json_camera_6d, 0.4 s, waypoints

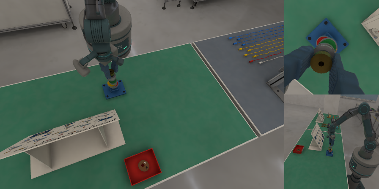R -162 -95 696, -7 46 88, -61 68 -40, 32. Base. Camera 746, 7 -47 -88
{"arm": {"position": [-0.162, -0.095, 0.696], "rotation": [0.786, 0.570, -0.238, -0.614, 0.679, -0.403], "gripper": 0.032}, "base": [0.000, 0.000, 0.000]}

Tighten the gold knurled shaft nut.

{"arm": {"position": [-0.169, -0.102, 0.699], "rotation": [0.334, 0.846, -0.415, -0.940, 0.264, -0.218], "gripper": 0.000}, "base": [0.000, 0.000, 0.000]}
